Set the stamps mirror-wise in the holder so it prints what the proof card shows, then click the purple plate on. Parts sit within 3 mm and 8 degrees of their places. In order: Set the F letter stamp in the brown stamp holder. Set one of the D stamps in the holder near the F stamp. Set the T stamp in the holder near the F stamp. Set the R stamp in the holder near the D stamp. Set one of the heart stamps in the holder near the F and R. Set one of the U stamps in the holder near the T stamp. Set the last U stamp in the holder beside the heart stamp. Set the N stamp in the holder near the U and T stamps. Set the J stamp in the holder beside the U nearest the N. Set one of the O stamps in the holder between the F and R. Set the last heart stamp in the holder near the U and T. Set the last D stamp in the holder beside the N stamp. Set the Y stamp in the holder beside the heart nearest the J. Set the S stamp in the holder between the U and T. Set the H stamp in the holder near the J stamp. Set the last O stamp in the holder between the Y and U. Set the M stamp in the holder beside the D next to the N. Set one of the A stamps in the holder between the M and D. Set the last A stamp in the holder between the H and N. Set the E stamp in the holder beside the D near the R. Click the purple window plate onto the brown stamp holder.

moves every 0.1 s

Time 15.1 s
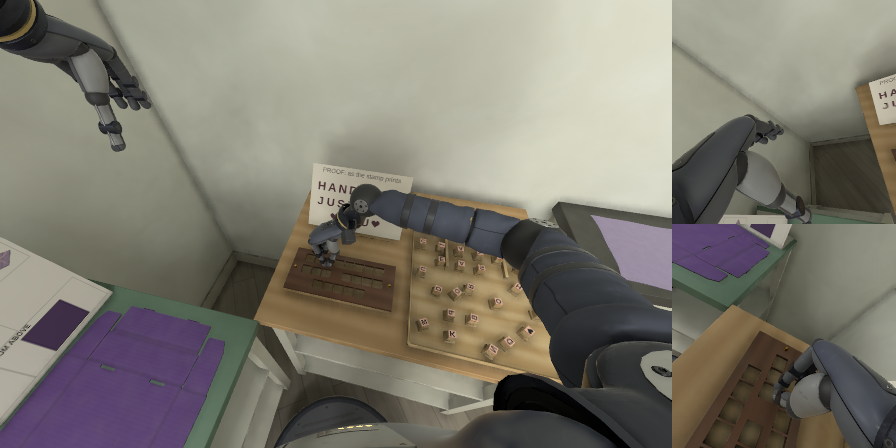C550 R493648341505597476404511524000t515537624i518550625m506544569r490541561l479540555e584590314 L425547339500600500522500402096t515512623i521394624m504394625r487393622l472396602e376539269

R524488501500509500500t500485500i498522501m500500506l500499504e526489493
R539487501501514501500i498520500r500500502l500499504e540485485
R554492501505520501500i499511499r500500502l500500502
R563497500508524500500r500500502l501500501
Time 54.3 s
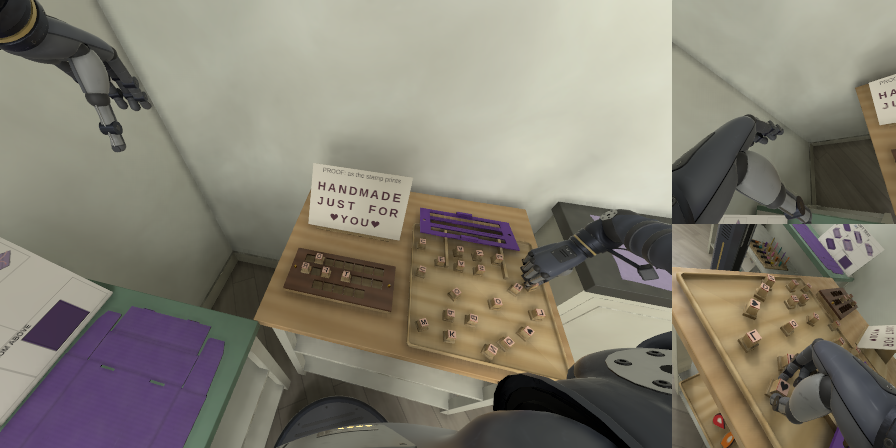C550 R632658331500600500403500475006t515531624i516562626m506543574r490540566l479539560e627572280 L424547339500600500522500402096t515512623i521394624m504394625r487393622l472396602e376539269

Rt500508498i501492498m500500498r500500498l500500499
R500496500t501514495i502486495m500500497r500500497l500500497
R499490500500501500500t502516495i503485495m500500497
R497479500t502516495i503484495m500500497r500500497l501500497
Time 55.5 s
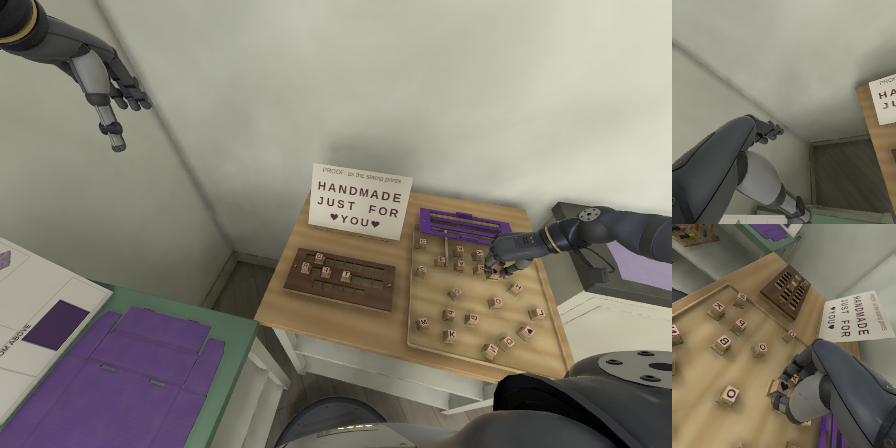C550 R596644331501600499404501527004t515533624i516560625m507544565r490540558l479540552e634549267 L425547339500600500522500402096t515512623i521394624m504394625r487393622l472396602e376539269

R448500500501521501500t503516495m500501498r500501499l500501499
R454501500501519501500
R460500501501516501500
R465499501500514501500t502516495r500501499
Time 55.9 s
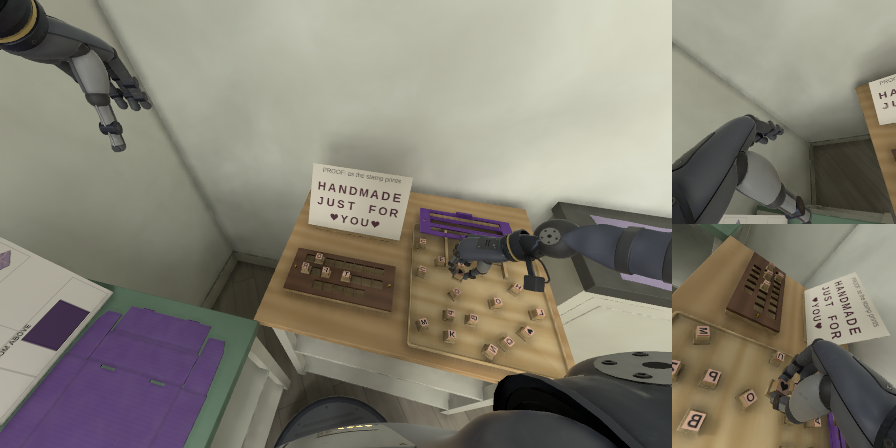C550 R578644331501600500413501550005t516533624i516560625m507545563r490541557l478541551e634550267 L425547339500600500522500402096t515512623i521394624m504394625r487393622l472396602e376539269

R467499500500514500500
R468500500500514500500
R466500500500514500500
R463500501500515500500
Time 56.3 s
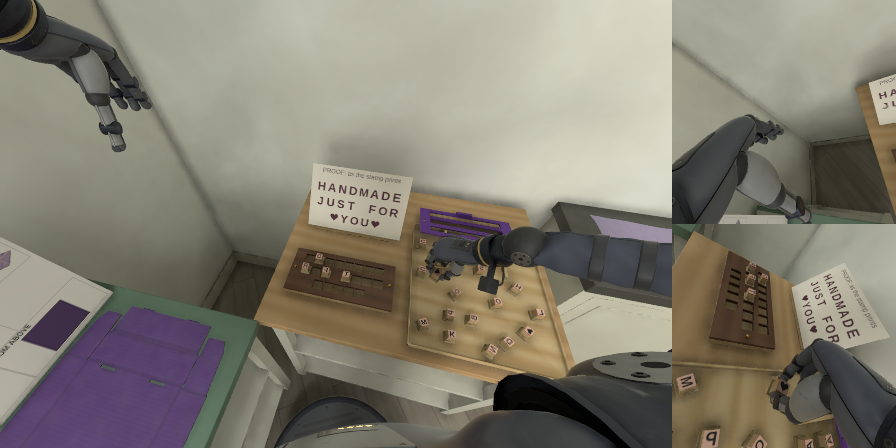C550 R561644331500600499427501568005t516533624i516560625m507545563r490542556l478541551e633557270 L425547339500600500522500402096t515512623i521394624m504394625r487393622l472396602e376539269

R461500501500517500500
R457500501499519501500
R446500502498523502500
R436499502496527504500
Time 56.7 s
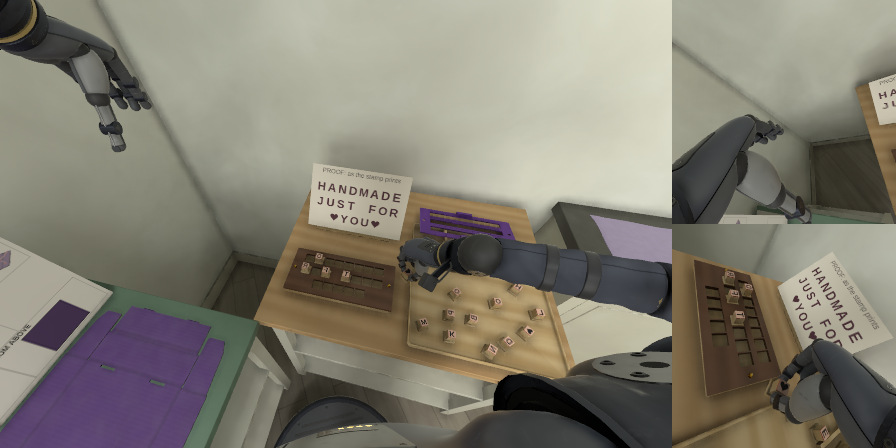C550 R541644331498600497449502586005t516533624i516560625m507545563r490542556l478541551e626577278 L424547339500600500522500402096t515512623i521394624m504394625r487393622l472396602e376539269

R432498502495529505500
R432500501495529506500
R432500501495529506500
R434501500496528507500e421548518
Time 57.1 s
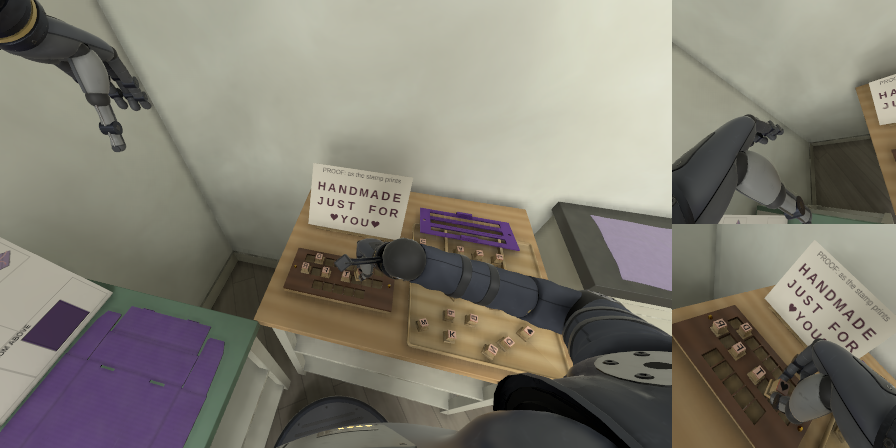C550 R512644331487599492489506599005t516533624i516560625m507545563r490542556l478541551e598607288 L425547339500600500522500402096t515512623i521394624m504394625r487393622l472396602e376539269

R440505498497525507500e427536510
R450509498498521506500e439526502
R466514498499514503500
R482516499500508502500
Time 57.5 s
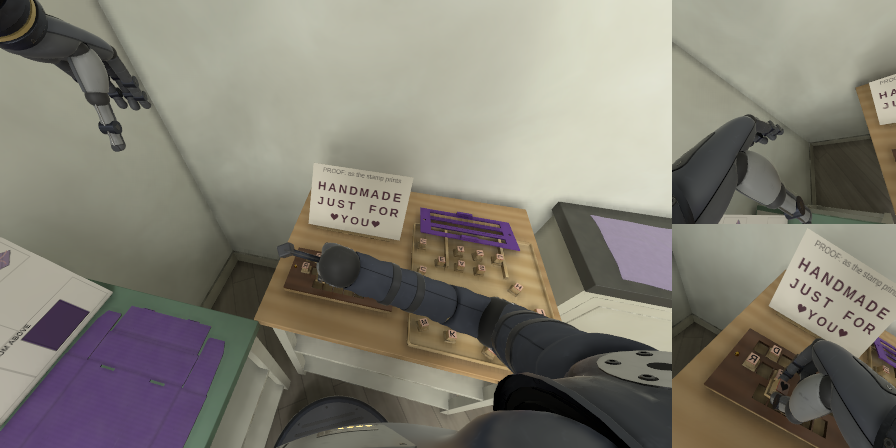C550 R490647331477597495519510598005t516533624i516560625m507545563r490542556l478541551e573619290 L425547339500600500522500402096t515512623i521394624m504394625r487393622l472396602e377539269

R493513500
R499507500
R501503500500500500500
hold
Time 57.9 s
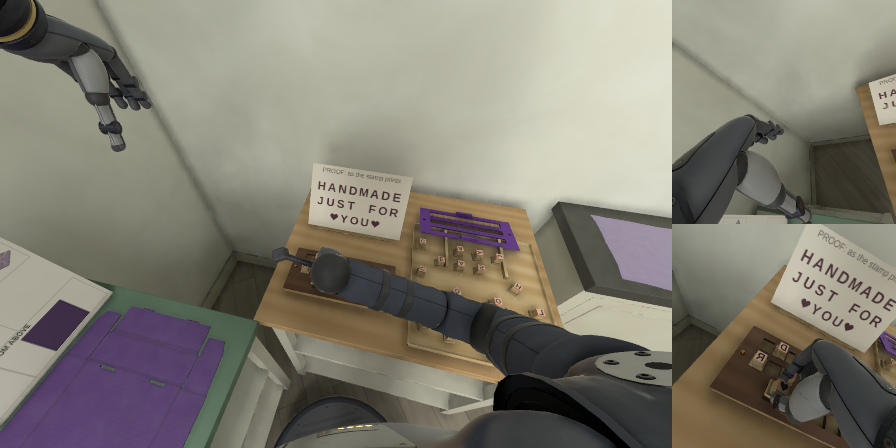C550 R488651331476597495522510597005t516533624i516560625m507545563r490542556l478541551e570621289 L424547339500600500522500402096t515512623i521394624m504394625r487393622l472396602e376539269

Rt501516495r500501500
hold
R500500500
R500501499500498500500
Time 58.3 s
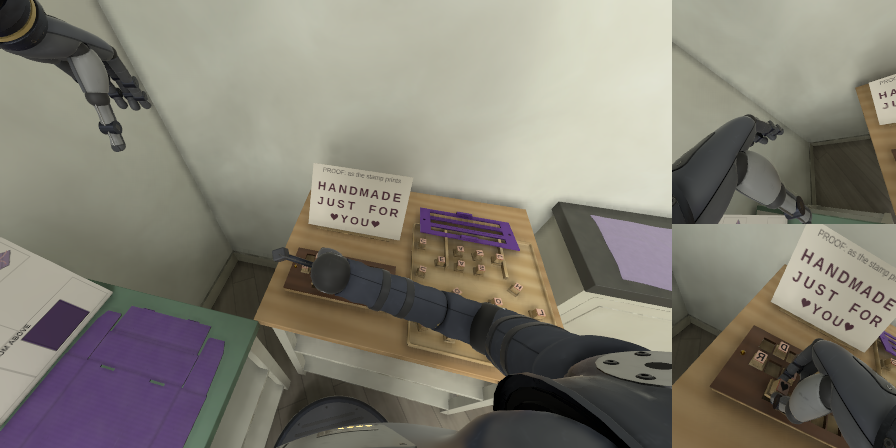C550 R488651331476597495522510597005t516533624i516560625m507545563r490543556l478541551e571621289 L425547339500600500522500402096t515512623i521394624m504394625r487393622l472396602e376539269

R499503498500497500500
R500505499
R501506500
R502504501
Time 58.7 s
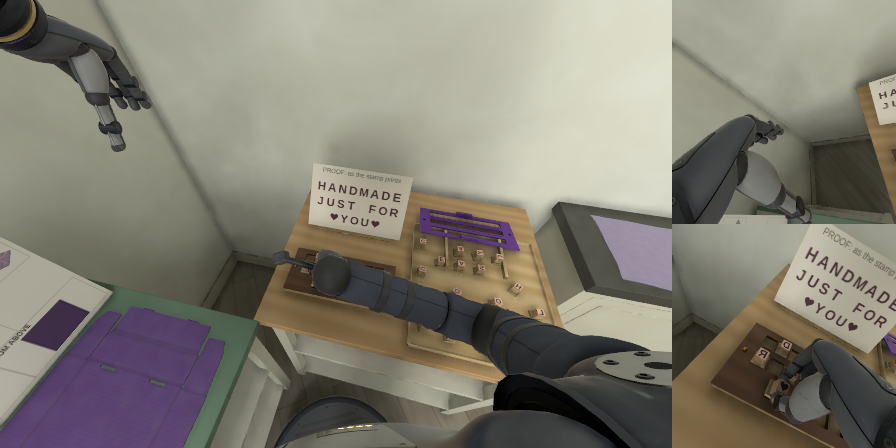C550 R488653331476597495520510597005t516533624i516560625m507545563r490543556l478541551e572621288 L424547339500600500522500402096t515512623i521394624m504394625r487393622l472396602e376539269

R502502501
R501501500500500499500
R499502499501500497500
R497504499502499492500
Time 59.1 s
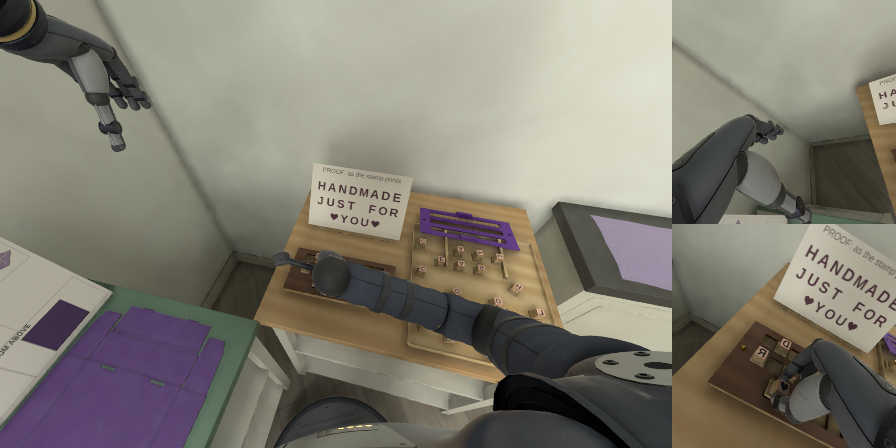C550 R488654331478597495520509598005t516533624i516560625m507545563r490543556l478541551e571621288 L424547339500600500522500402096t515512623i521394624m504394625r487393622l472396602e376539269

R495505499503499487500
R494504499503499485500
R495503499503500486500e478497510
R497502499502500492500
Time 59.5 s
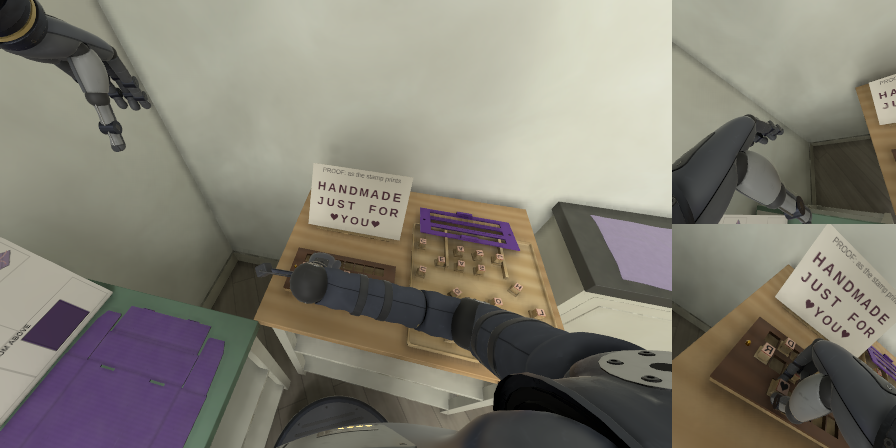C550 R487656331498600499520501598005t516533624i516560625m507545563r490543556l478541551e562620292 L425547339500600500522500402096t515512623i521394624m504394625r487393622l472396602e376539269

hold
hold
R500500500t501510497i502490497
Rt500502499i500498499
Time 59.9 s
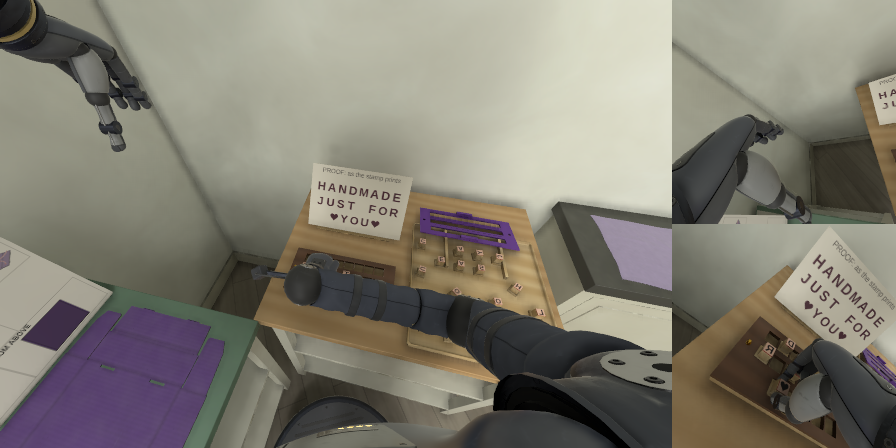C550 R486656330500600500520500598005t516533624i516561625m507545563r490543556l478541551e561620292 L425547339500600500522500402096t515512623i521394624m504394625r487393622l472396602e376539269

Rt500499500i500501500
R500500500500500500500t500498500i500502500
R500499500t500497500i500503500
R500498500t500497500
R500495500m500500501r500500501l500500501
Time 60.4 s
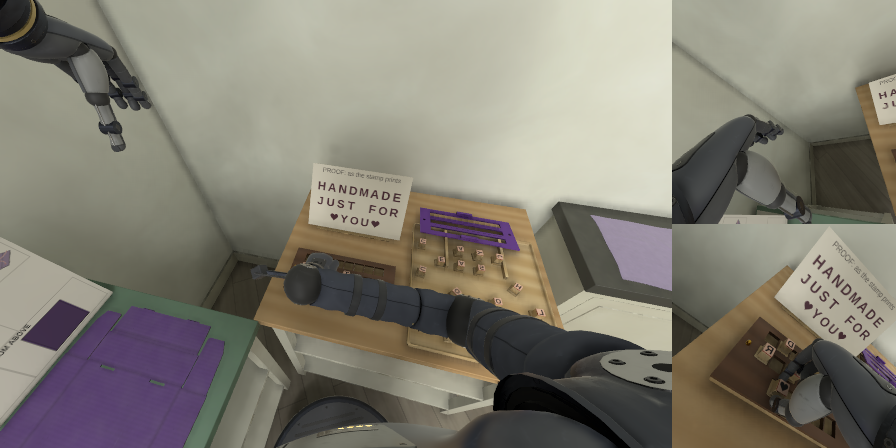C550 R487655330500600500520500598011t515529624i515564625m507545563r490543556l478541551e561620292 L424547339500600500522500402096t515512623i521394624m504394625r487393622l472396602e376539269

R500490500t500496500i500504500m500499505r500499502l500499503
R503481501t500496500i500504500m500499506r500498506
R508474503m500499508r500499504l501498505
R521478509m500500506l500500504
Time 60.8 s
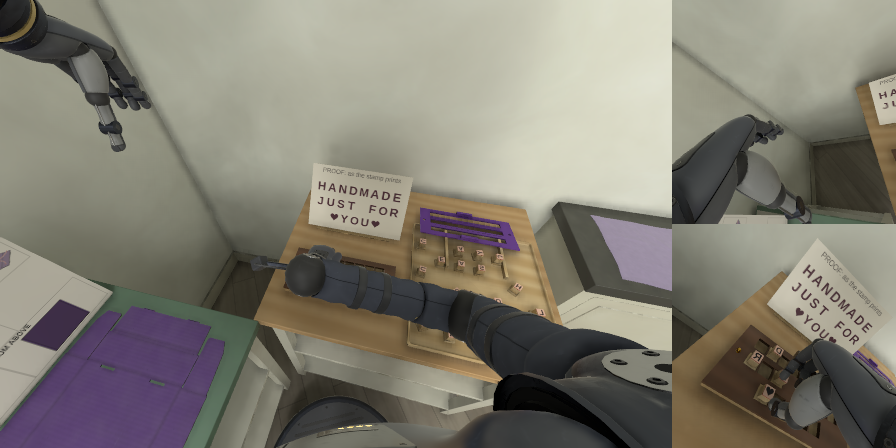C550 R489647331500600500520500598016t515525624i515568625m507543570r490541561l479539556e561619294 L425547339500600500522500402096t515512623i521394624m504394625r487393622l472396602e376539269

R535487516m499500505r500500502l500500503e531490506
R550494522500501500500l500500502e546487502
R561498527r500500502e555484497
R566500528500501500500r500500502l500500501e558481492
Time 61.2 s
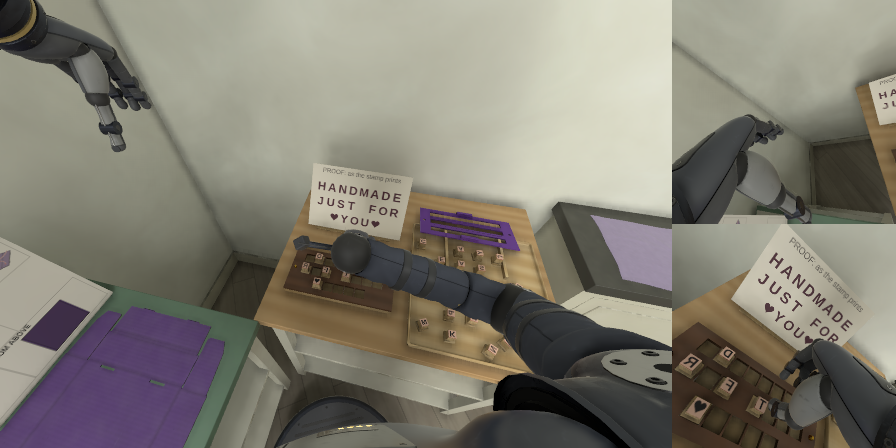C550 R512644342500600500521500598016t515525624i516569625m506543574r490541563l478540558e580614295 L424547339500600500522500402096t515512623i521394624m504394625r487393622l472396602e376539269

R567500528500501500500l500500501e556477489
R567500528500501500500r500500502e553474487
R566500529500501500500e548472486
R566503529500501500500r500499501l501499501e542470486
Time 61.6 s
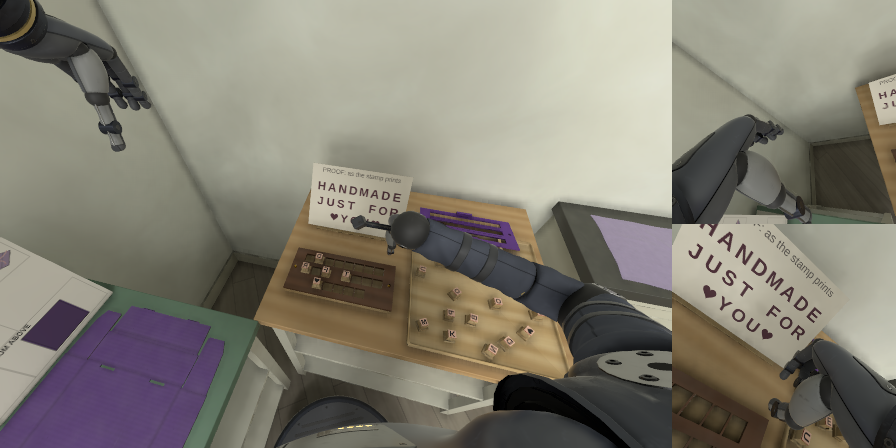C550 R540645355500600500522500597016t515525624i516569625m506543574r490541565l478539559e603603290 L424547339500600500522500402096t515512623i521394624m504394625r487393622l472396602e376539269

R564507528500501500500
R556513524500501500500
R545515519
R528513512500501499500
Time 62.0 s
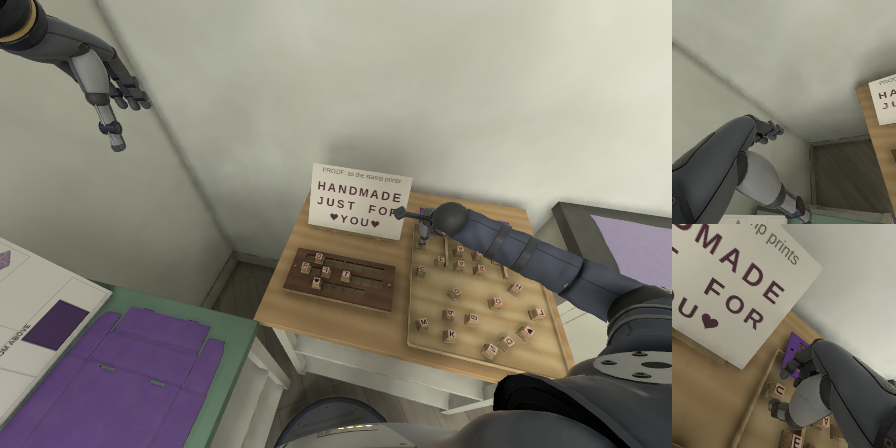C550 R563650364500600499524501597016t515525624i516569625m506543574r490540566l479539560e615593284 L424547339500600500522500402096t515512623i521394624m504394625r487393622l472396602e376539269

R514507506
R504504502
hold
hold
hold
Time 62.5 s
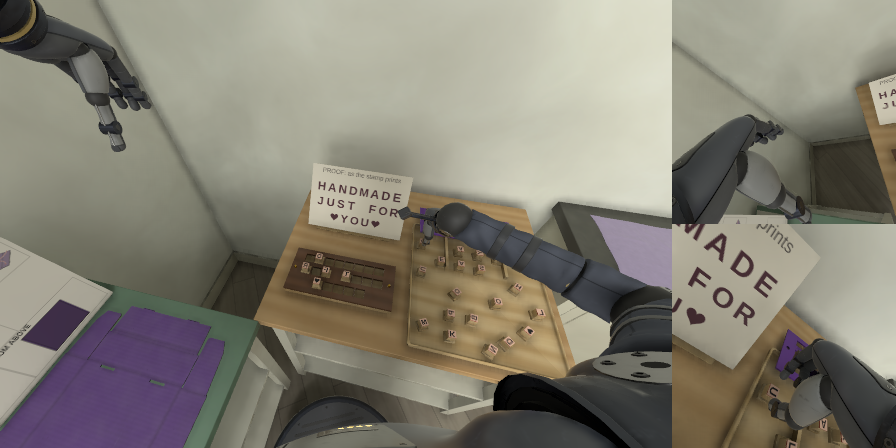C550 R565652365500600499524500597016t515525624i516569625m506543574r490540566l479539560e615593283 L424547339500600500522500402096t515512623i521394624m504394625r487393622l472396602e376539269

R499504499t500501500
R499509499501499500500t500506499i500494499m500500499r500500499l500501499
R499512500t500501500i500499500m500500501r499500500l500501500
R500512500t500505499i500495499m500500499r500500499l500500499
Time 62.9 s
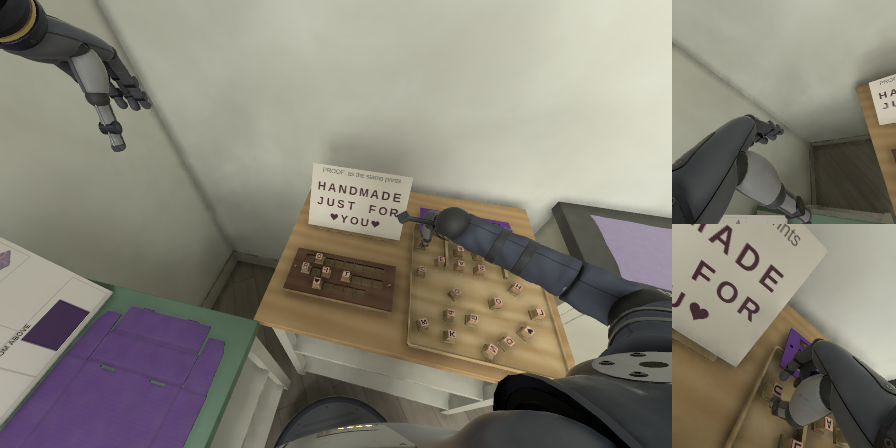C550 R565655365500600500523500597012t515528624i516566625m506543573r490540565l479539559e615594283 L425547339500600500522500402096t515512623i521394624m504394625r487393622l472396602e376539269

R500510500t500500501i500499501m500500501r500500501l500500501
R500508500t500502501i500498501
Rt500502501i500498501
Rt500504500i500495500
